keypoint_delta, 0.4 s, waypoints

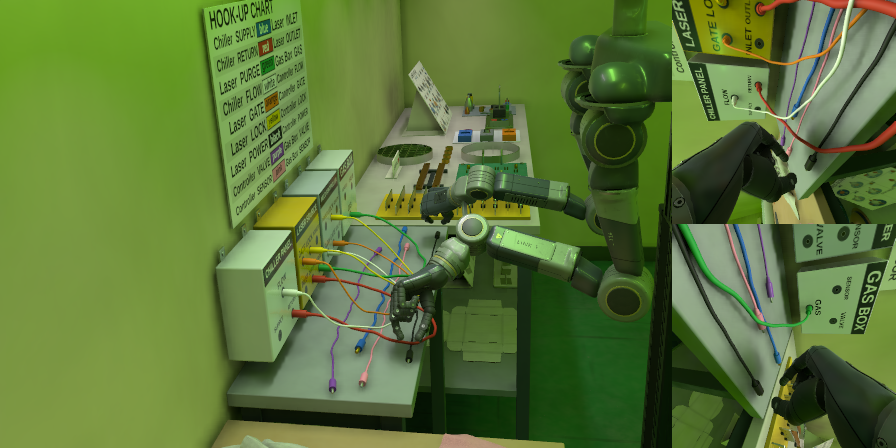R 224 677 1836, 12 71 70, -97 -6 23, 9, tips 15 30 124, 15 64 125, 7 44 74, -10 41 66, -21 39 59. L 89 677 1221, -16 70 -69, 98 6 -16, 9, tips 15 -30 124, 15 -64 125, 7 -44 74, -10 -40 66, -21 -39 59. Base. Camera 730, -3 34 94, 100 8 0

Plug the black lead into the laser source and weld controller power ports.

R501541500502501499493501501t500499500i500500500m500500499r500500500l500500500 L501542505503500499495500501t500500500i500500500m500500499r500500500l501500500 B500500500
